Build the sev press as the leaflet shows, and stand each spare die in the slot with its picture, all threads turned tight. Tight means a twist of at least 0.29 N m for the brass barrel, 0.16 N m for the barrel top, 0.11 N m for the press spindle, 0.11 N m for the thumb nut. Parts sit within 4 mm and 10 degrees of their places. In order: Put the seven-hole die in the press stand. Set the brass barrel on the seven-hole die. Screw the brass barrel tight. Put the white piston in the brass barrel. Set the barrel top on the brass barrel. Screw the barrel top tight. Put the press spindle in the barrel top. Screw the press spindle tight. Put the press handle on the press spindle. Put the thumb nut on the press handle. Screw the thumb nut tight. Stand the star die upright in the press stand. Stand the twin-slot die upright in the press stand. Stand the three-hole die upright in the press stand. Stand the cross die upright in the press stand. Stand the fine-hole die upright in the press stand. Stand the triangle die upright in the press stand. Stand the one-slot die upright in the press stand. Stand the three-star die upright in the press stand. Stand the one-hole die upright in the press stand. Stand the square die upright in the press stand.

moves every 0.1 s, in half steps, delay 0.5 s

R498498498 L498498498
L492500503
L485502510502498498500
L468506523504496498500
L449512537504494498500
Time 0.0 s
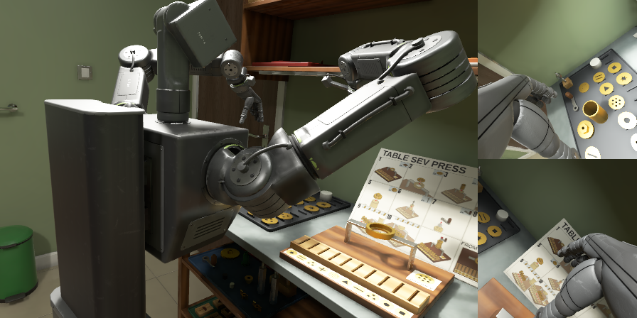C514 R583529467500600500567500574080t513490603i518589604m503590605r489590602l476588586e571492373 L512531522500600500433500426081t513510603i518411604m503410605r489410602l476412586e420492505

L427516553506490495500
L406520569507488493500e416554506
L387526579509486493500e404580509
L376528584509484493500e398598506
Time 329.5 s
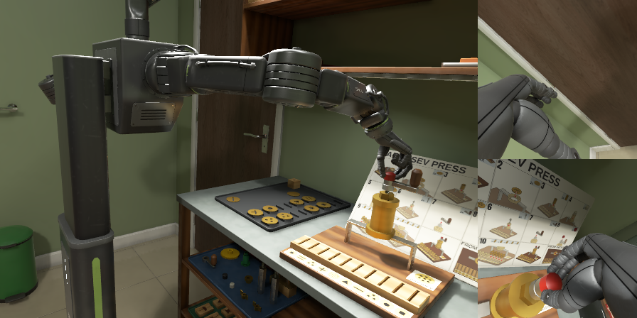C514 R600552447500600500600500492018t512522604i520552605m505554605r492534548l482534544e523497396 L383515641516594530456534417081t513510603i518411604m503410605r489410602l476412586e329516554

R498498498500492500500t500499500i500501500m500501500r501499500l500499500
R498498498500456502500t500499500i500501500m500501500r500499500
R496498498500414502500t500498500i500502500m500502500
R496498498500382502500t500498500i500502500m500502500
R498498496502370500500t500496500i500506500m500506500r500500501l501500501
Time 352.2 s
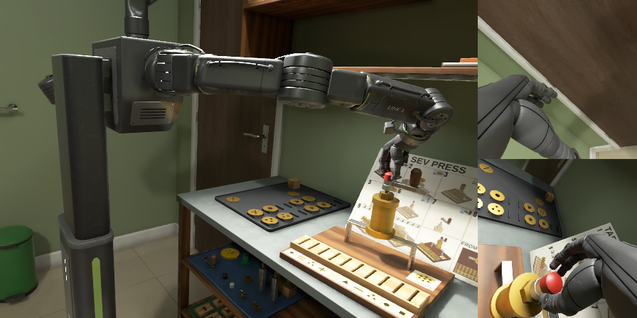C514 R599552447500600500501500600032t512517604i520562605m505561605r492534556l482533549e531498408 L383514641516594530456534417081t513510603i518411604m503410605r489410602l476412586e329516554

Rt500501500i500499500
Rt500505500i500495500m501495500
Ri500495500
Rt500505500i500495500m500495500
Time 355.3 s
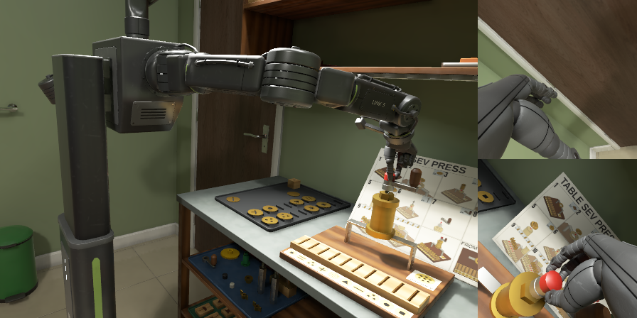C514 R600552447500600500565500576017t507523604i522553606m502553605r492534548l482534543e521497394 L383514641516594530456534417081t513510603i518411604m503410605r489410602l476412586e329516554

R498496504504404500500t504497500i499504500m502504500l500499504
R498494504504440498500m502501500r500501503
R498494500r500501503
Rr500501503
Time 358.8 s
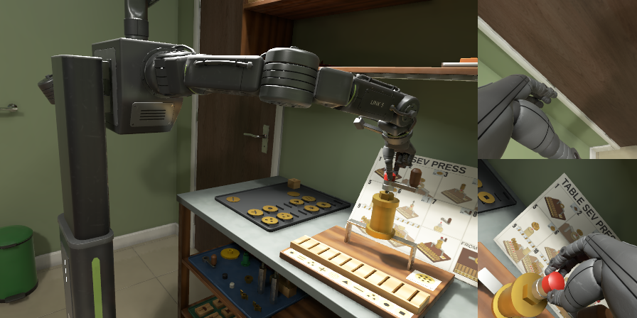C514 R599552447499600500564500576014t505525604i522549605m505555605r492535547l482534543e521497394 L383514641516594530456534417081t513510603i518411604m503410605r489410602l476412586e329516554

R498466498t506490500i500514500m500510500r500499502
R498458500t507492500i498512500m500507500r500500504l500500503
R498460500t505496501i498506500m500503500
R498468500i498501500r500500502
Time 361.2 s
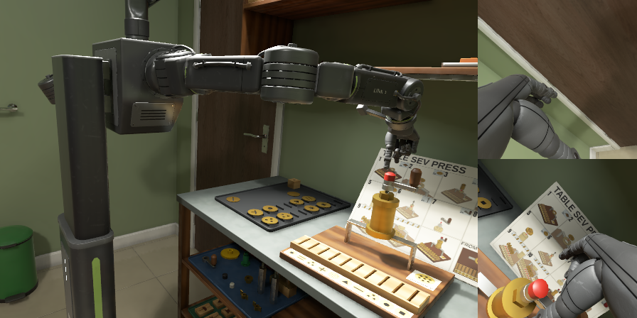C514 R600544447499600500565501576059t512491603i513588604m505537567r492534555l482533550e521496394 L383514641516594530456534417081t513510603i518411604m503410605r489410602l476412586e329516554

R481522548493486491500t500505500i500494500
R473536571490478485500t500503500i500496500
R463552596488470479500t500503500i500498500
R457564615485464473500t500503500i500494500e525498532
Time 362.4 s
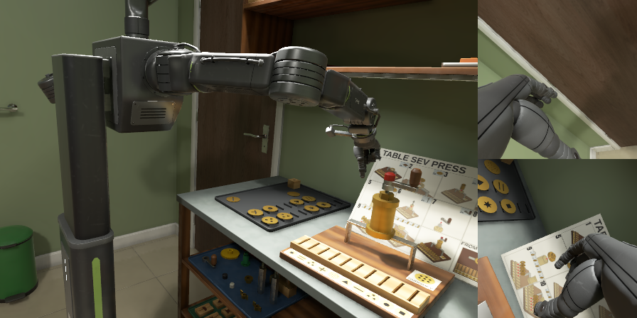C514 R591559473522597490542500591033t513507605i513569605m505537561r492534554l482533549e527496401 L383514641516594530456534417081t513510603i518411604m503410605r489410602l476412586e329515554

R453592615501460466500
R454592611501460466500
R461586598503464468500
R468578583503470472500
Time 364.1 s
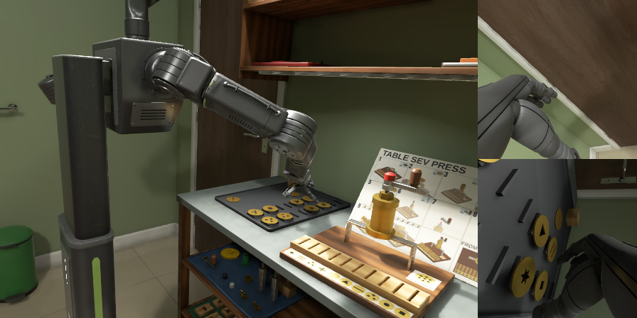C514 R572600528569571515479500598041t513503605i513576605m505537562r492534555l482533550e533529437 L383515641516594530456534417081t513510603i518411604m503410605r489410602l476412586e329516554

R498540498
R500530496
R500520498
hold
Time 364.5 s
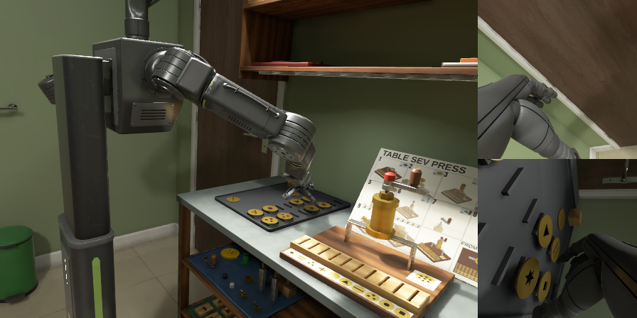C514 R572603528569571515479500598041t513503605i513576605m505537562r492534555l482533550e532530438 L383515641516594530456534417081t513510603i518411604m503410605r489410602l476412586e329516554

hold
hold
hold
hold
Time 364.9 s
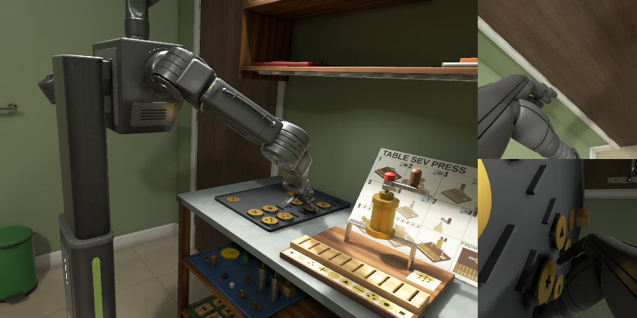C514 R572609528569571516479499598041t513503605i513576605m505537562r492534555l482533550e530536439 L383515641516594530456534417081t513510603i518411604m503410605r489410602l476412586e329516554

hold
R500498496
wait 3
Rt500503500i500495500
R498498498
hold
Rt500502500i500495500
Rt500502500
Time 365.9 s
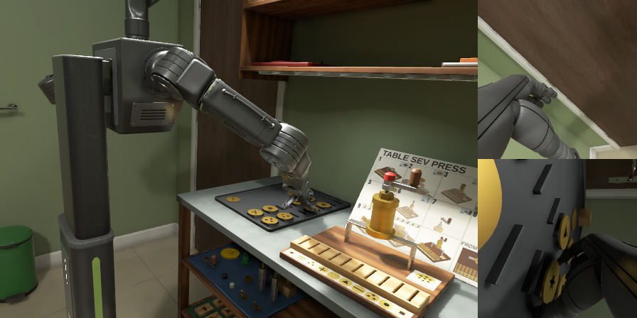C514 R573610528569571516479499598041t513503605i513576605m505537562r492534555l482533550e529537439 L383515641516594530456534417081t513510603i518411604m503410605r489410602l476412586e329516554

Rt500502500i500495500
Rt500501500i500498500
Rt500504500i500496500m500500498r500500498l500500498
Rm500500497
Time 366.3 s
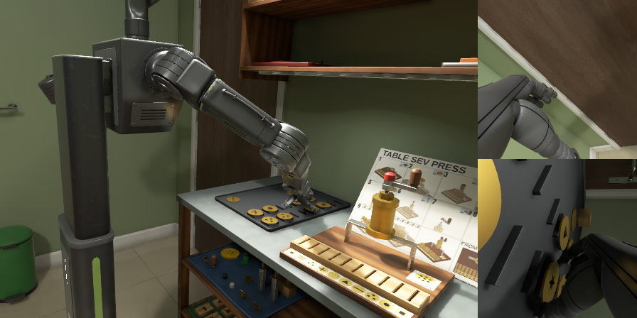C514 R572610528569571516479499598036t513505605i513572605m505537562r492534555l482533550e529537439 L383515641516594530456534417081t513510603i518411604m503410605r489410602l476412586e329516554

Rt500505500i500495500r500500497l500500498
Rm500500497l500500498
Rr500500498
Rt500505500m500500498r500501498l500501498
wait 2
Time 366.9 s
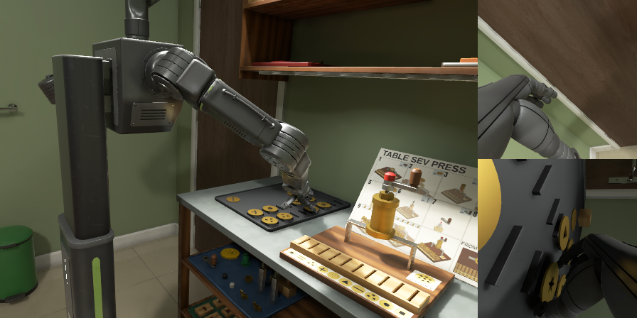C514 R572610528569571516479499598034t512506605i513569606m505537561r492534554l482533549e529537439 L383515641516594530456534417081t513510603i518411604m503410605r489410602l476412586e329516554

R500496496t501509500i501491499m500500498r500501499
R500492496t500511500i501489499r500501498l500501498
R500482498t500512499i501488498m500500497
R498474498i501489499r499500498
R498470498r499501498l500500499
R498474498m500501499
R500482498
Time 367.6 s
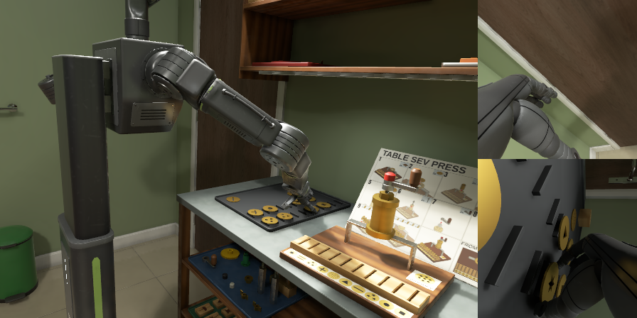C514 R572610528569571516479499598033t513506605i513568605m505537556r492535550l482534546e529537439 L383515641516594530456534417081t513510603i518411604m503410605r489410602l476412586e329516554

hold
hold
hold
R497494488498504504500
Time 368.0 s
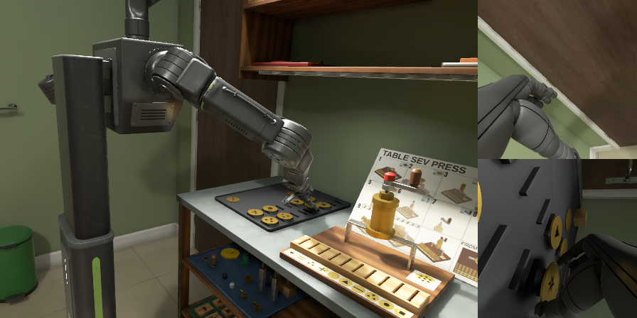C514 R572606528569571516479499598033t512507605i513568605m505537554r491536548l481535544e530534438 L383515641516594530456534417081t513510603i518411604m503410605r489410602l476412586e329516554

R496490476499508512500
R490480455499518526500
R486474435498526540500e525430465
R482468413497534553500
R478466396498542562500
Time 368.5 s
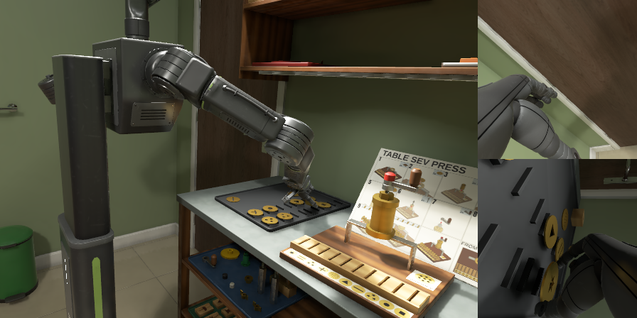C514 R572605528569571516479499598033t512507605i513568605m505538553r491536547l481535543e531533438 L383515641516594530456534417081t513510603i518411604m503410605r489410602l476412586e329516554

R477466384503546570500
R474470380505548572500
R475474386511544567500
R478480394512540561500e491434445
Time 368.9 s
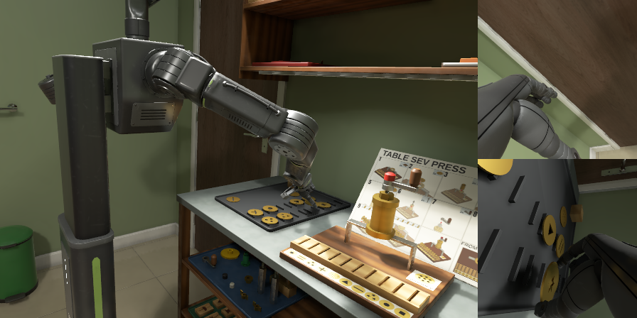C514 R571602522561579510487498599033t512507605i513568605m505538553r491536547l481535543e533527434 L383515641516594530456534417081t513510603i518411604m503410605r489410602l476412586e329516554

R480482399516538557500e477458432
R480484395520540558500e459490412
R477484390524542560500
R475484382530544561500t502511500m500500499
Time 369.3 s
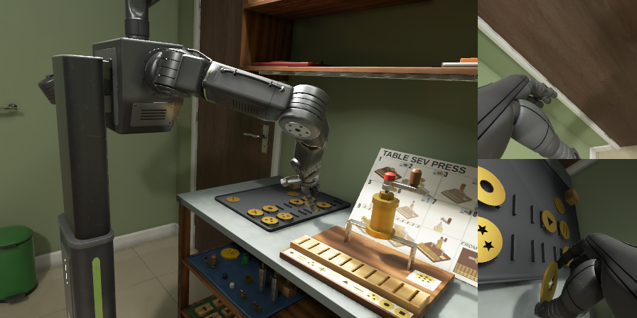C514 R566598504529596499512497599033t512507605i513568605m505538553r491536547l481535543e536512423 L383515641516594530456534417081t513510603i518411604m503410605r489410602l476412586e329516554

R475484382532542557500
R481486407528534543500
R488490439521524528500
R492496463514516519500
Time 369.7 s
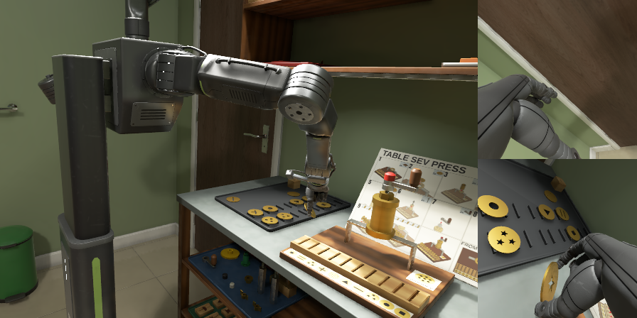C514 R562595487496600504535498594033t512507605i513568605m505538553r491536547l481535543e532504411 L383515641516594530456534417081t513510603i518411604m503410605r489410602l476412586e329516554

R493500471511512513500
R494502475511510513500
R493502473509510511500
R493502473509510513500
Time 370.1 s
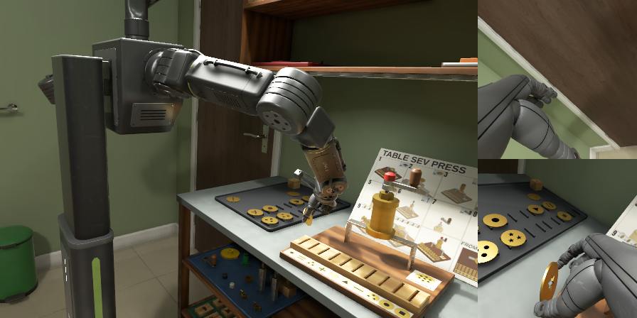C514 R557593468467591524557499582034t513507605i513568605m505538552r491536547l481535543e521507395 L383514641516594530456534417081t513510603i518411604m503410605r489410602l476412586e329516554

R491500473509510513500
R491502471509510513500
R493504469511510511500
R493506465511512513500
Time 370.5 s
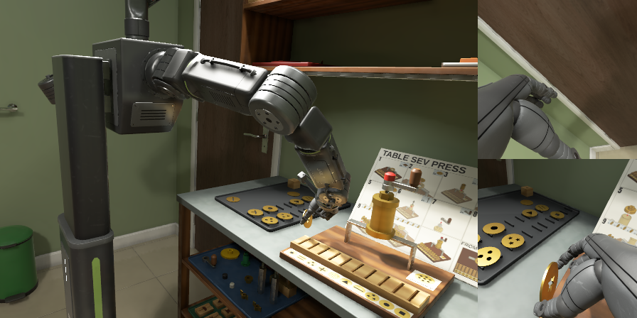C514 R555592463461586534564498577033t513507605i513568605m505538552r491536547l481535543e519507392 L383515641516594530456534417081t513510603i518411604m503410605r489410602l476412586e329516554

R492506463513514513500t500512499
R492508461513514513500
R493510467511512511500
R493510473509508509500e473528489
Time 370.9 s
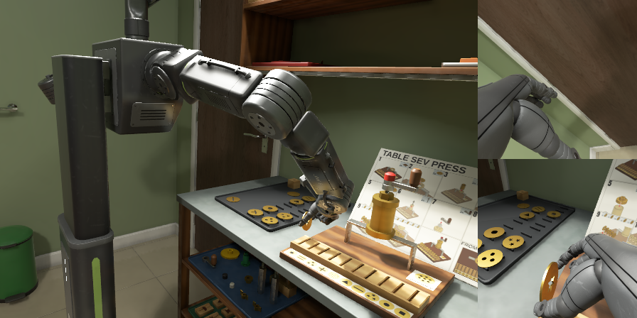C514 R554592459457581540568499573033t513507605i513568605m505538552r491536547l481535543e516509390 L383514641516594530456534417081t513510603i518411604m503410605r489410602l476412586e329516554

R494508484e481522494
R497504492
hold
R500500500500502500500
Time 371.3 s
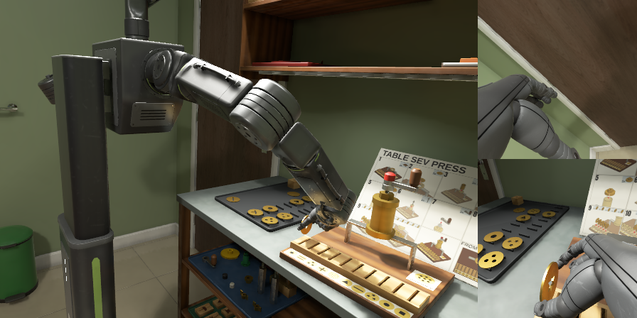C514 R553593454454574549573500569033t513507605i513568605m505538552r491536547l481535543e510513386 L383514641516594530456534417081t513510603i518411604m503410605r489410602l476412586e329516554

hold
hold
hold
hold
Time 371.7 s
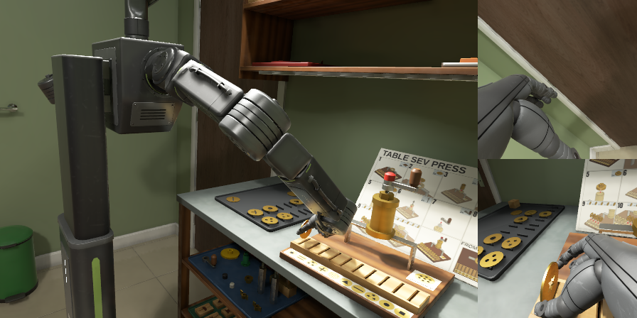C514 R552595450453571553575500566033t513507605i513568605m505538552r491536547l481535543e507517385 L383514641516594530456534417081t513510603i518411604m503410605r489410602l476412586e329516554

hold
R498500502
hold
hold
hold
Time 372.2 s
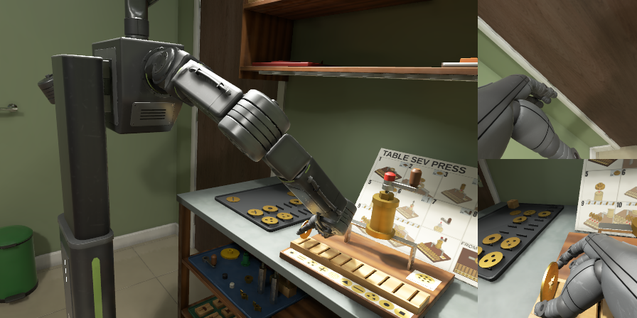C514 R552595450454571554576500565033t513507605i513568605m505538552r491536547l481535543e507517384 L383514641516594530456534417081t513510603i518411604m503410605r489410602l476412586e329516554

R500502500
R498506500
R498512500e492520501
R498516500e488530501
R500522500e486536503
R500524500e486534505
R500524500e489534507
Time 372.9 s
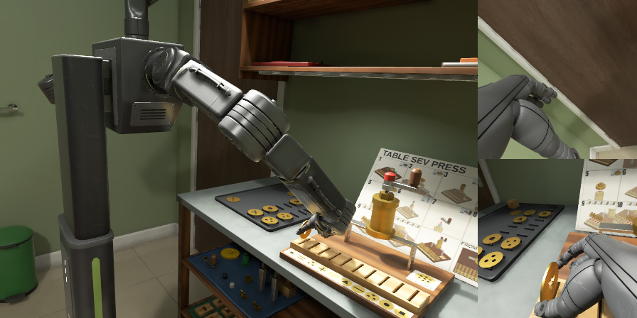C514 R552595451454571554576500565033t513507605i513568605m505538552r491536547l481535543e507517385 L383514641516594530456534417081t513510603i518411604m503410605r489410602l476412586e329516554

R500518500e491528507
R498512500
hold
hold
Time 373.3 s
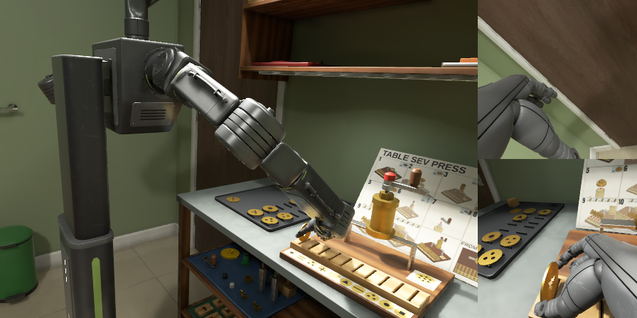C514 R552597451454570554576500565033t513507605i513568605m505538552r491536547l481535543e505521385 L383514641516594530456534417081t513510603i518411604m503410605r489410602l476412586e329516554

hold
Rt500508500i500491499
Rt500503500i500497500
Rt500499500i500501500e494510501
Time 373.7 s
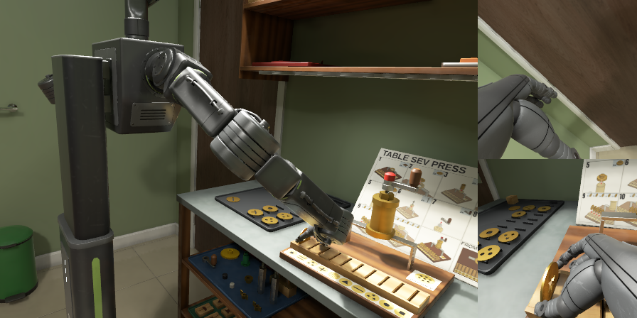C514 R552601451454570554576500565033t513507605i513568605m505538552r491536547l481535543e503526386 L383514641516594530456534417081t513510603i518411604m503410605r489410602l476412586e329516554

R500498498t500499500i500502500
R500490498t500498500i500502500e489504495
R500476500t500498500i500502500e493494491
R500458500t500496500i500506500m500500502r500499501l500500501e492480485
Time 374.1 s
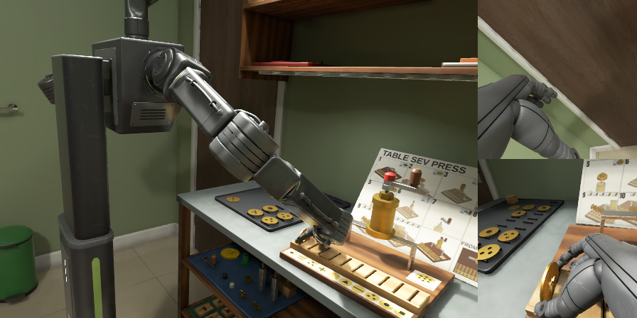C514 R552601451454571554576500565034t513507605i513568605m505538552r491536547l481535543e503527386 L383514641516594530456534417081t513510603i518411604m503410605r489410602l476412586e329516554

R500444500t500497500m500499505r500500503l500499503e492470481
R498446500t500499500m500498506r500499504e494470482
R498456500m500499506r500499502l501499504e493478487
R498474500m500500505r501498504
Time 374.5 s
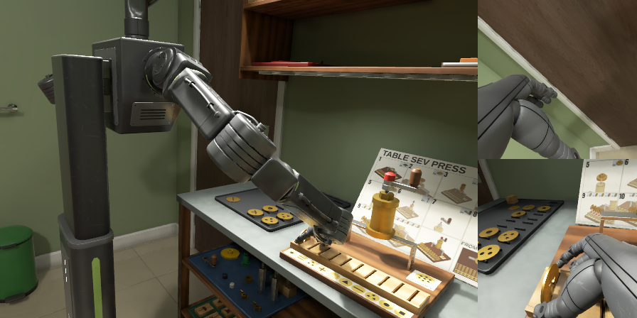C514 R552600451454571554576500565037t512505605i513571605m505538552r491536547l481535543e502527386 L383514641516594530456534417081t513510603i518411604m503410605r489410602l476412586e329516554

hold
R500496500r500499503l500500501
Rl500500501
Rr500500501
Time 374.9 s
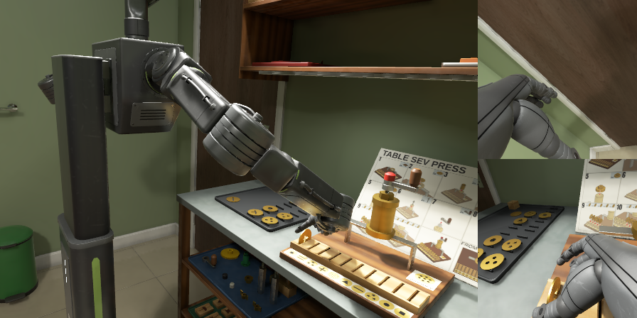C514 R552592451454571554576500565042t512502605i513576605m505536558r491535551l481534546e501523383 L383514641516594530456534417081t513510603i518411604m503410605r489410602l476412586e329516554

Rr500500501
R501498506498496498500t500502500i500498500l501499501
R504496520495492494500t500506500i500493500m500500499r500501499l501500500e507504505
R508494545489484485500t500501500i500498500m500500501r500501500l500500501e526502516
R515492577480474476500t500498500i500502500r500500501e547498530
R522490606472464464500e565500546
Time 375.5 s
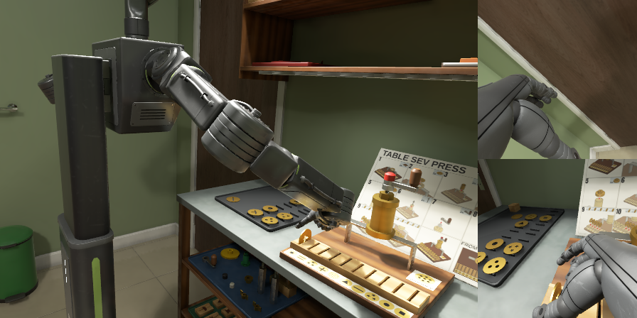C514 R552590451454571554576500565041t512502605i513576605m505536562r492533554l482533549e500522382 L383514641516594530456534417081t513510603i518411604m503410605r489410602l476412586e329516554

R527488632468454455500e569524566
R530492648467448445500
R531496658468446439500
R534498662472444434500
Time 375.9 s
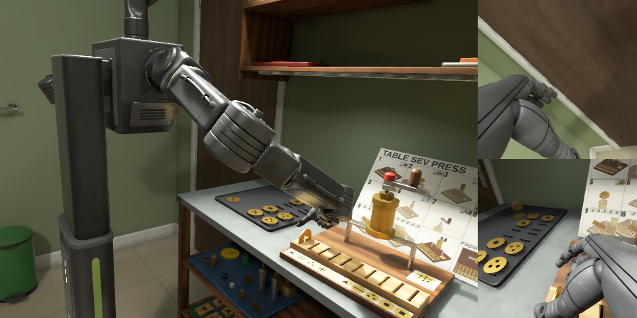C514 R552590454454573550573500568036t512506605i513572605m505536562r492534554l482533549e502522383 L383514641516594530456534417081t513510603i518411604m503410605r489410602l476412586e329516554

R532502664475444432500
R532506662481444431500
R530510660487446429500
R527512656493444428500
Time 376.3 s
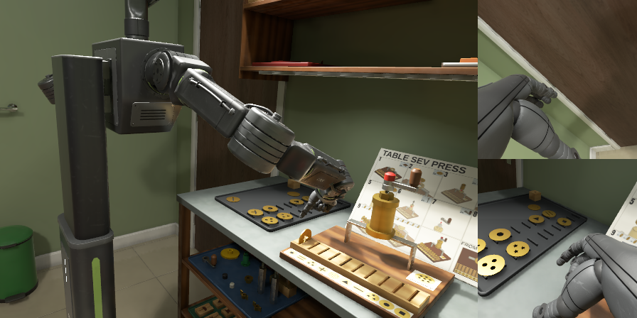C514 R556589473463589526554498584041t512502605i513576605m505536563r492534556l482533550e512526392 L383514641516594530456534417081t513510603i518411604m503410605r489410602l476412586e329516554

R525514654499444428500
R525520650505444429500
R526528648509444431500
R525532638514446434500
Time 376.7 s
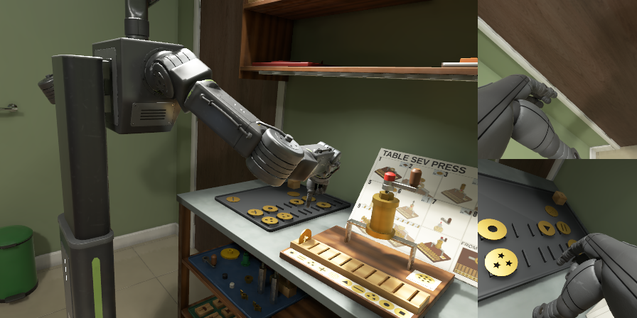C514 R563591499494600504523497597041t512502605i513576605m505536563r492533556l482533550e521538413 L383514641516594530456534417081t513510603i518411604m503410605r489410602l476412586e329516554

R524534622516452440500
R519530597515462450500
R517524569513472465500
R510516539508482477500
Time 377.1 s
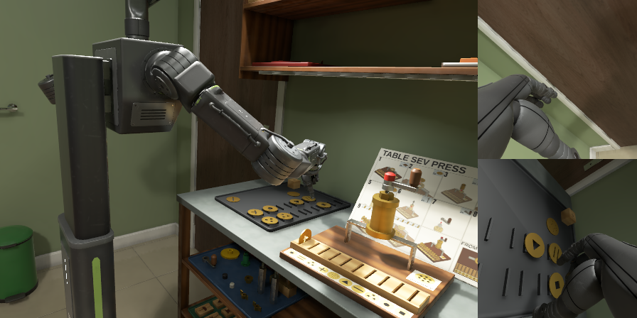C514 R569593525532595506490497599041t512502605i513576605m505536563r492534556l482533550e524544435 L383515641516594530456534417081t513510603i518411604m503410605r489410602l476412586e329516554

R506508518
hold
hold
hold
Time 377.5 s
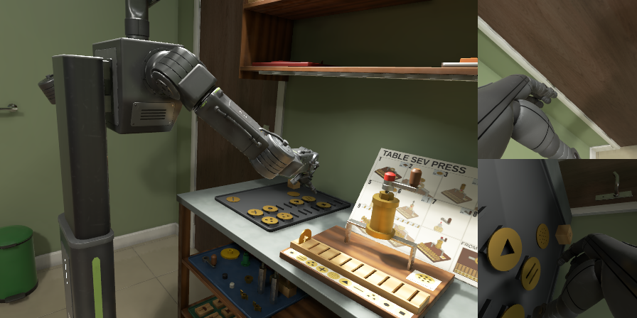C514 R573598548557578526461498592041t512502605i513576605m505536563r492534556l482533550e523545453 L383515642516594530456534417081t513510603i518411604m503410605r489410602l476412586e329516554

hold
hold
hold
R499500494
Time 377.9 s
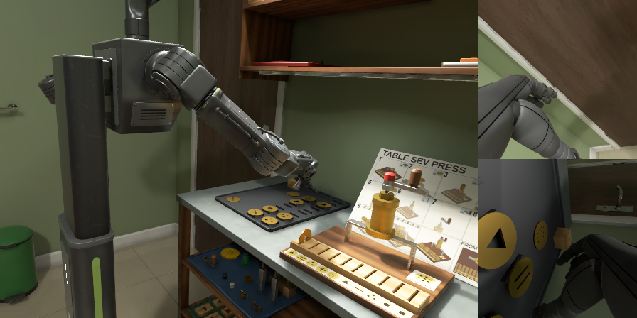C514 R575599553562571533454500589041t512502605i513576605m505536563r492534556l482533550e521546460 L383515641516594530456534417081t513510603i518411604m503410605r489410602l476412586e329516554

hold
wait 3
R500504498
R500512498
R500528498502500500500
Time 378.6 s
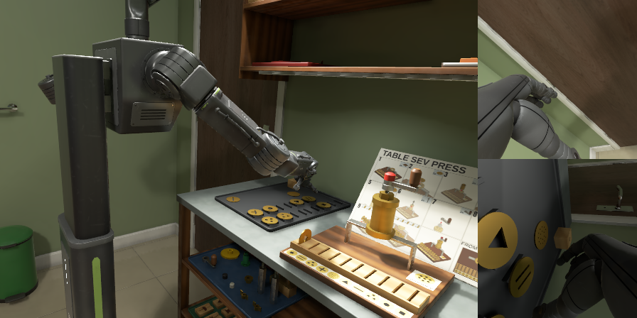C514 R575600553562571533454500589041t512502605i513576605m505536563r492534556l482533550e521546460 L383515641516594530456534417081t513510603i518411604m503410605r489410602l476412586e329516554

R500538498
R500544496
R500542496
R500532496
R500520498
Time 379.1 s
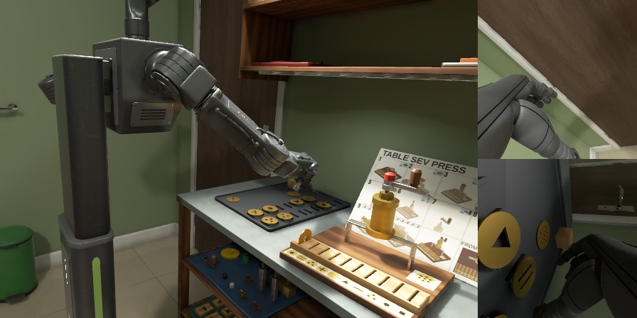C514 R575601553562571533454500589041t512502605i513576605m505536563r492534556l482533550e521546460 L383515641516594530456534417081t513510603i518411604m503410605r489410602l476412586e329516554

R500510498
hold
hold
hold
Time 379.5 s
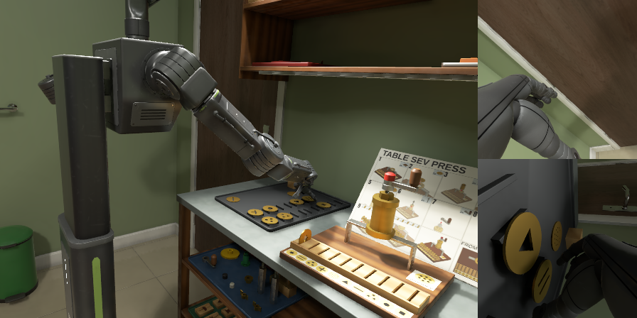C514 R575608553562571534454499589041t512502605i513576605m505536563r492534556l482533550e518548464 L383515641516594530456534417081t513510603i518411604m503410605r489410602l476412586e329516554

Rt500501500i500498500
Rt500504500i500496500
Ri500496500
R498498496i500496500
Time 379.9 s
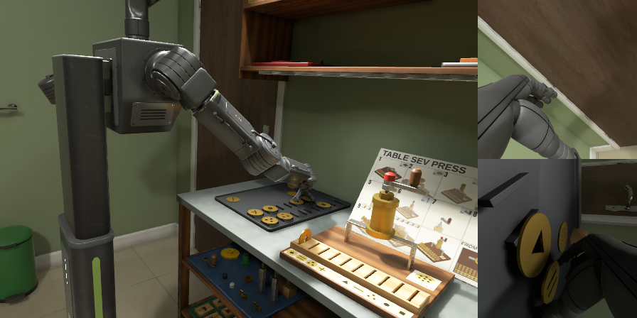C514 R575610553562571533454499589041t512502605i513576605m505536563r492534556l482533550e516548467 L383515641516594530456534417081t513510603i518411604m503410605r489410602l476412586e329516554

Rt500503500i500496500
Rt500503500i500496500
Rt500499500i500499500
Rt500504500i500495500m500500498r500500498l500500499
R500498498m500500497l500500498
Rr500500497
